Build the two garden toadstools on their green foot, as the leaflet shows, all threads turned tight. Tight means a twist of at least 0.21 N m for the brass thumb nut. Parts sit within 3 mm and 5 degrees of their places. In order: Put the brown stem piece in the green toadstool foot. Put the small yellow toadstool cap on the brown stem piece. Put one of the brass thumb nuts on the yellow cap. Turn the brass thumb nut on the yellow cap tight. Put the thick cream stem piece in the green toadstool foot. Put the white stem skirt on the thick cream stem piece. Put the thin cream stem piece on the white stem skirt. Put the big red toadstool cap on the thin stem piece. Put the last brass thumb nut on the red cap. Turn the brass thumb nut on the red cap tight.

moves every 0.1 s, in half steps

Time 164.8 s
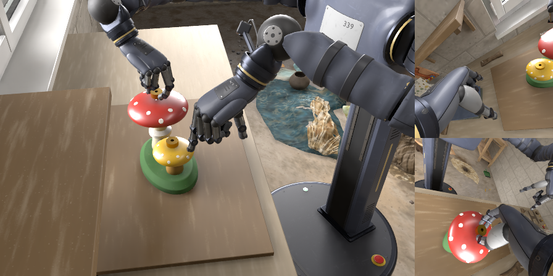C539 R468643466499600499584500446024t515527624i524566625m507565625r490543556l478542551e477608544 L502629404500600500594500533062t515507624i515403626m506457574r490460566l478461560e591595366

R498502501499592498500
R500502500499598498500t501509498
R500502500499598498500t501508498m500496498
R500500500499594498500t501507499i499496499l500500501e517482564
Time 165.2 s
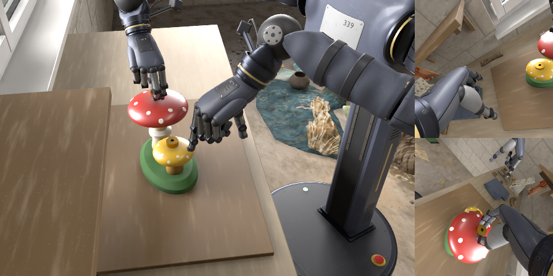C539 R468643466499600499527499404024t515527624i524566625m507565625r490543556l478542551e480606562 L502629404500600500594500533062t515507624i515403626m506457574r490460566l478461560e591595366

R500500500499592498500t501506499i499497499m500497499r500500501
R500500500499590498500t501507499l501499501
R500500500499588498500l501499501
R502502499499588498500r500500501
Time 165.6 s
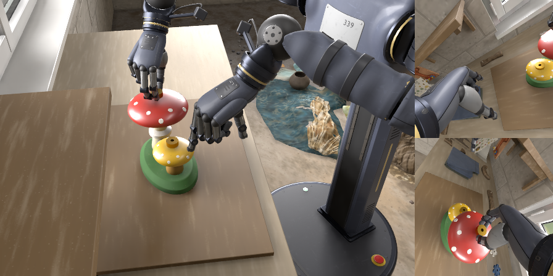C539 R468643467499600499461499408024t515527625i523566625m507565626r490543557l479541552e482601570 L502629404500600500594500533062t515507624i515403626m506457574r490460566l478461560e591595366

R500502500499592498500e492496475
R500500500499594498500
R499500498499598498500
R500502497500600497500e483480420
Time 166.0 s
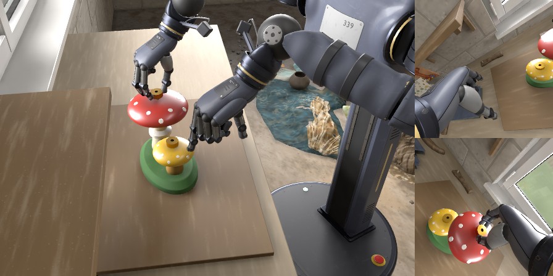C539 R468643467500600498410499456024t514527625i523566625m507565626r490543558l479541552e480600561 L502629404500600500594500533062t515507624i515403626m506457574r490460566l478461560e591595366

R500500497500600497500t503506499r500499501l500500501e487470409
R499500498502594499500
R499500498502582499500e497478419
R502502499502560499500t501504499i500499500m500499499e503470441
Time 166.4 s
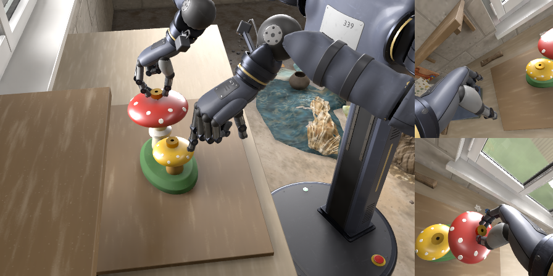C539 R468643466499600498401500513024t514526625i523566625m507565626r490542559l478541553e478595544 L502629404500600500594500533062t515507624i515403626m506457574r490460566l478461560e591595366

Rt500501500i500501500m500501500e506468469
R499500498502492499500t500499500i500502500m500501500e505472503
R500500500502456499500t501497500i500503500m500502500e505482537
R500500500501426502500t501496500i500504500m500504500
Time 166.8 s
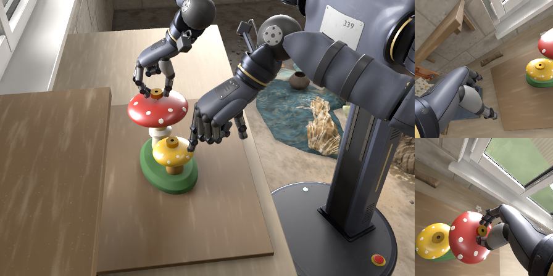C539 R468643466500600499400500502029t514524625i523568625m507568626r490542559l478541553e479589544 L502629404500600500594500533062t515507624i515403626m506457574r490460566l478461560e591595366

R501500502501406502500t500496500i500504500m500506500r500500501l500499501
R500500503501396502500t500498500i500502500m500504500r500500502l501498503
R500500503500394500500t501500500m500501500r500500503
R500500500500398500500r500501503l501499503
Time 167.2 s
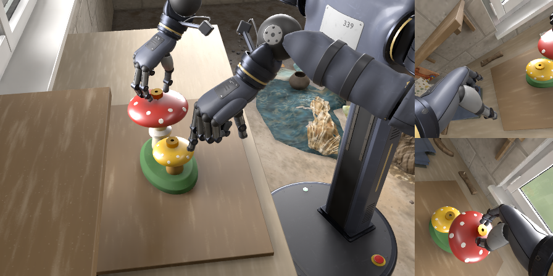C539 R468643466500600499427499432035t515522625i523571625m507572626r490542562l479539556e481594563 L502629404500600500594500533062t515507624i515403626m506457574r490460566l478461560e591595366

R499498498498406501500r500500502
R500500500498412501500r500500502l500500502
R498498501498416501500
R497500500500416500500r500500502l500500501e496516495
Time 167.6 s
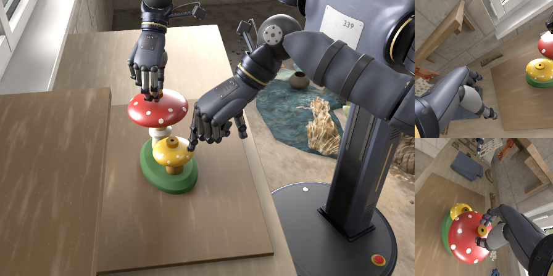C539 R468643467499600499484499401035t515522625i523571625m507571626r490542564l479539558e483599570 L502629404500600500594500533062t515507624i515403626m506457574r490460566l478461560e591595366

R497500500500416500500r500499501l500500501e491510476
R499500498501412502500r500499501
R502500499501406502500r500499501
R502500499500398500500e481516424
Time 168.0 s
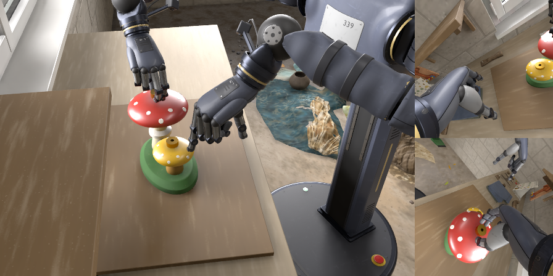C539 R468643466499600499541500409035t515522625i523571625m507571626r490541565l478539559e480603562 L502629404500600500594500533062t515507624i515403626m506457574r490460566l478461560e591595366

R500500500500394503500
R500500500500392503500
R503502500501390502500e495496394
R502500499503400503500
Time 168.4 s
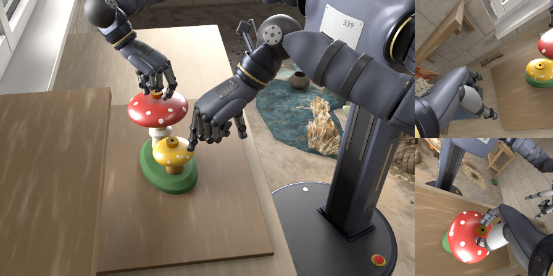C539 R468643466500600498597500477035t515522625i523571625m507571626r490540566l478539559e477604541 L502629404500600500594500533062t515507624i515403626m506457574r490460566l478461560e591595366

R500498500503416503500t500504500i500498500m500497500
R500500500501450502500t500507500i500495500m500494500
R498502501501484502500
R500502503501504502500t500502499i501500500m499499499
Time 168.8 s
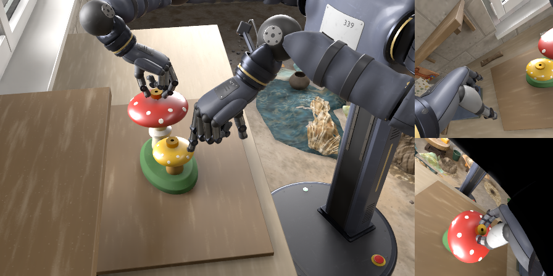C539 R468643466500600498600500506026t515526625i523567625m507566626r490540566l478539559e478603530 L502629404500600500594500533062t515507624i515403626m506457574r490460566l478461560e591595366

R500500503501514502500t501509497i500497499m499497498r500500499l501501499
R500500500500534500500t502516495i499494498m499494497r500500497l501500497
R500500500500560500500t502517495i499493498m500493497l501500497e496500558
R501500502499584498500t502519494i499492498m500492497r500500497
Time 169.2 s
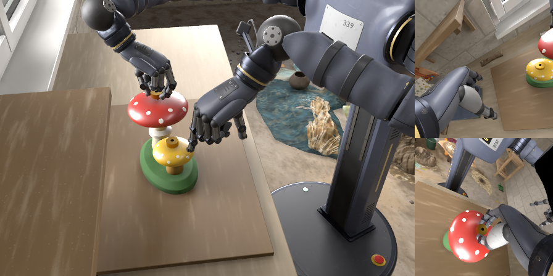C539 R467643466499600499596501473022t515529624i524567625m506565624r490540563l479539557e478604537 L502629404500600500594500533062t515507624i515403626m506457574r490460566l478461560e591595366

R501498502499600498500t502519494i499491498r500500497l501500498
R503498500499606498500t502522493i498490497m500491497l501501498e509496604
R502498499499606498500t503524492i498489497m500490497r500500497l500500498
R502498499497602500500t503523492i498490497l500500498
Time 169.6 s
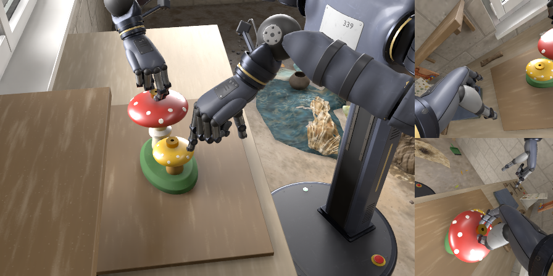C539 R467643467499600500548500412022t514529624i524566625m506565624r490540560l479539554e479603558 L502629404500600500594500533062t515507624i515403626m506457574r490460566l478461560e591595366

R502498499497598500500t503521493i499491498m500491497r500501497l500500498e520472571
R502498499497592497500t503519494i499492498m500492497l500501498
R500498497497586497500t503517495i499493498m500493497e515462534
R500498497499582498500t503514496i498494498m500494498r499501499l500501499
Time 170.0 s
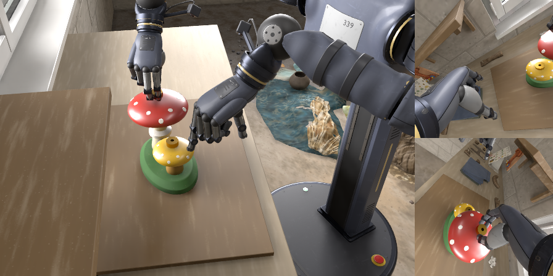C539 R468643467500600499483499401022t514529624i524566625m506565625r490541557l479540552e483597569 L502629404500600500594500533062t515507624i515403626m506457574r490460566l478461560e591595366

R500498497499580498500t502513496i499495498m500495498r499501499l500501499
R500498497499580498500i499495499e503462487
R500498497500582500500r500501499l500501499
R500498497500590500500t503516496i499494499m500494498
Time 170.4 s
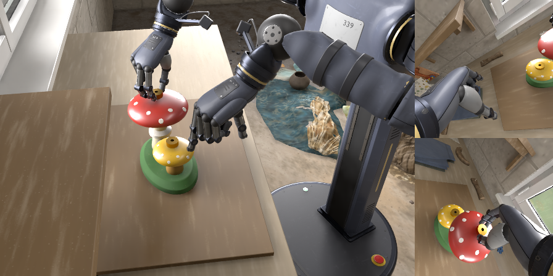C539 R468643467500600498429499429022t514529624i524566625m506566625r490542556l478542551e483589567 L502629404500600500594500533062t515507624i515403626m506457574r490460566l478461560e591595366

R499498496502600499500t504517495i499493498m499493497r500501499e487470428
R497498497502606499500t504518495i498492498m499491497
R497498497500606500500t504517496e491474398
R497498497500596500500
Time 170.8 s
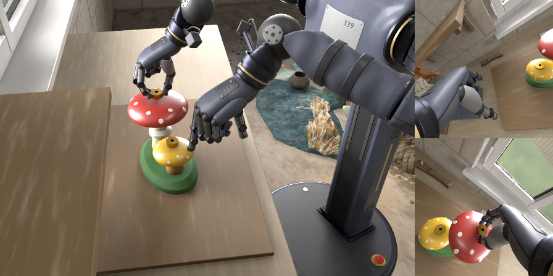C539 R468643466499600497400499498022t514528624i523566625m505565625r490543556l478542550e481584550 L502629404500600500594500533062t515507624i515403626m506457574r490460566l478461560e591595366

R499498498502580499500t503513497i500495499m500495499
R499498498502546499500t501505499i500498500m500498500
R497500500503514500500t500500499i500501500m500501500
R497500500t501498500i500502500m500502500
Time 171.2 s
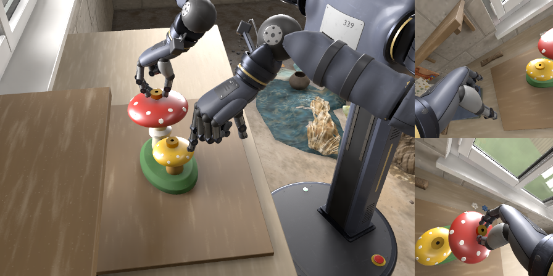C539 R468643466499600498403499525025t513526624i523566625m505566625r490543556l478542550e481583540 L502629404500600500594500533062t515507624i515403626m506457574r490460566l478461560e591595366

Rt501498500i500504500m500504500
Rt501498500
R500500500
hold
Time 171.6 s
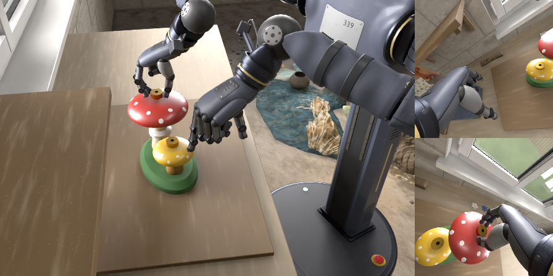C539 R468643466499600498403499525031t514524624i524570625m505569625r490543556l478542550e481583540 L502629404500600500594500533062t515507624i515403626m506457574r490460566l478461560e591595366

R501500502500494500500t501499500m500501500r500499502l500499501
R501500502500468500500i500501500m501501500r500497503l501498505e502496530
R500500500500436500500m501501500r500498506l500499504
R498498501500412500500t500499500m501501500r500499504l501498504
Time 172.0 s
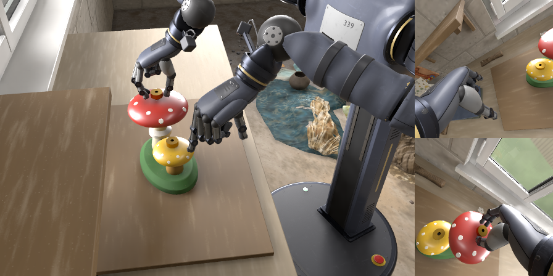C539 R468643466500600499400500492033t515523624i524571625m506570625r490540560l478540555e481583546 L502629404500600500594500533062t515507624i515403626m506457574r490460566l478461560e591595366

R500498503501398502500l501499504e508520594
R501500502500394503500m500501500r500500502l501499504
R500500500498396501500r500500502l500500503e516518578
R500498500498406501500r500500502
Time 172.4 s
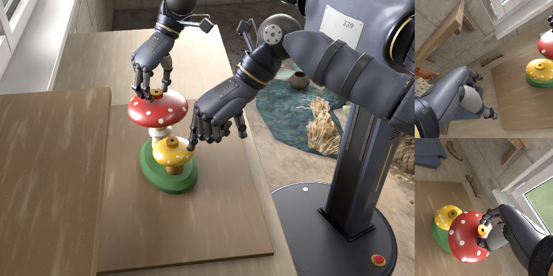C539 R468643466499600499435499424034t515523624i524571625m506571625r490540563l478539559e483588565 L502629404500600500594500533062t515507624i515403626m506457574r490460566l478461560e591595366

R500498500498416501500r500500502
R500500500500422500500r500500502
R497500500500422500500r500500502e498516504
R497500500498422501500
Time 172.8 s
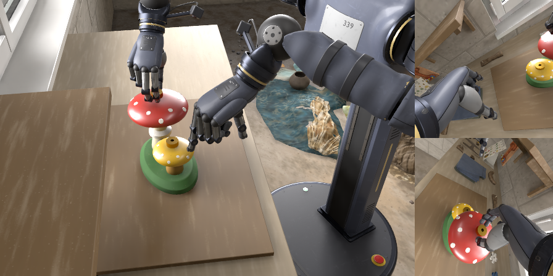C539 R468643466500600499489499401034t515523624i524571625m506571625r490540566l478539559e484592569 L502629404500600500594500533062t515507624i515403626m506457574r490460566l478461560e591595366

R500500500500420503500
R501500502501412502500e482528460
R500500500501404502500
R500500497501398502500
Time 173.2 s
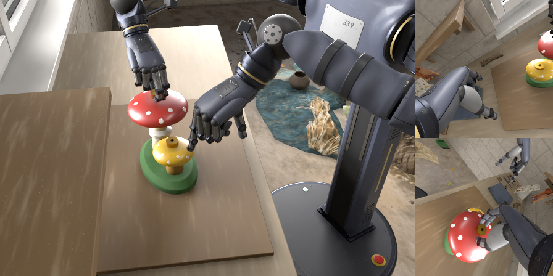C539 R468643467499600499554500416034t515523624i524571625m506571625r490540566l478539559e480598561 L502629404500600500594500533062t515507624i515403626m506457574r490460566l478461560e591595366

R502502499501394502500e483514408
R502500499501390502500
R500498500500392503500e495498394
R500500500501404502500
